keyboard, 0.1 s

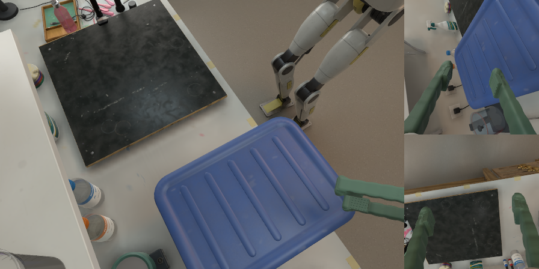R 111 396 696, 0 100 0, 49 0 -87, 124. L 239 483 93, -78 53 33, 49 85 -21, 61. Camera 839, -3 91 40, 100 4 0

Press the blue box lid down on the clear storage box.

-
